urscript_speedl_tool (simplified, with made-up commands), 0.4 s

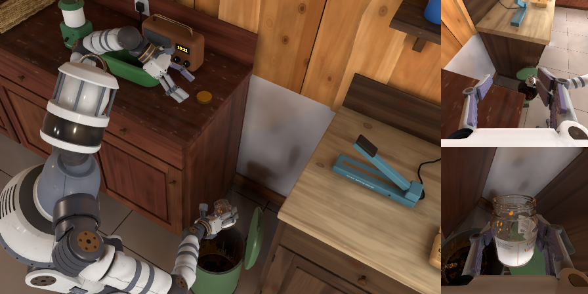R 109 1399 836, 55 46 70, 80 -54 -27, 70. L -52 915 1011, 75 64 -18, -23 0 -97, 84. Camera 1989, 5 77 64, 100 -6 0

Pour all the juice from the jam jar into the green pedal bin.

right: speedl(in_tool([0.206, 0.064, -0.044, 0.33, 0.20, 0.62]), a=5)
right: rq_move(127)
left: speedl(in_tool([0.000, 0.000, 0.000, 0.00, 0.00, 0.00]), a=5)
left: rq_move(76)
